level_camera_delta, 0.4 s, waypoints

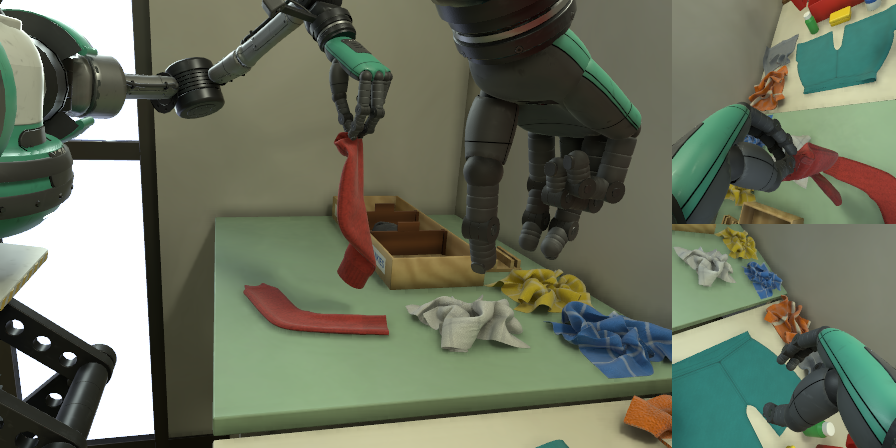R 122 99 339, -1 100 0, 78 0 63, 49, tips 15 15 125, 23 79 126, 6 79 126, -10 40 66, -22 39 59. L 28 73 803, 0 100 -1, -71 1 71, 0, tips 16 -43 122, 24 -55 124, 6 -53 123, -10 -43 56, -22 -42 51. Base. Camera 377, 1 26 97, 100 -4 0

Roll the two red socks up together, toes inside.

R500500500t500500500m500500500r500500500l500499499 L509502471500500500501t501485493i499508497m500506497r500500500l500500500 B500500500
